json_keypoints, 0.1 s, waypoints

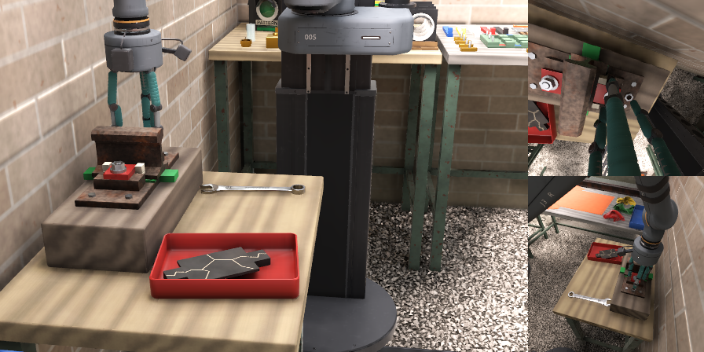R 470 -318 136, 0 0 -100, -50 -87 0, 62. Base. Camera 1583 81 521, -92 -14 -37, -14 99 -1
{"arm": {"points": [469.9, -317.8, 256.3, 490.2, -282.4, 136.2, 449.3, -353.3, 136.3]}, "base": [0.0, 0.0, 0.000]}

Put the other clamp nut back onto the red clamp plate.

{"arm": {"points": [464.5, -317.5, 265.4, 478.3, -293.7, 145.5, 451.4, -340.4, 145.3]}, "base": [0.0, -0.3, 0.000]}
